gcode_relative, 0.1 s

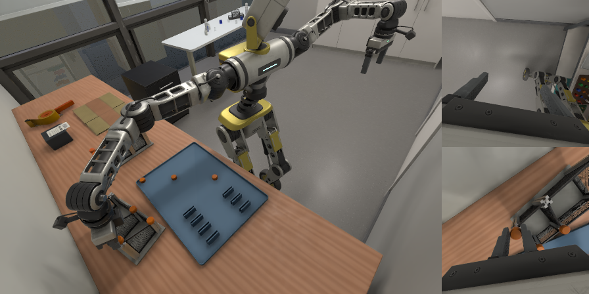R 254 -756 975, -3 -17 -99, -99 14 0, 24. L 300 431 1069, 0 0 -100, 0 -100 0, 110. Base. Camera 676 -583 1551, -63 34 -70, 58 80 -13

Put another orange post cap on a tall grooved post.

T1 G91 G1 X0.2 Y-0.7 Z-1.5 A0.0 B0.0 C0.0 S0.0
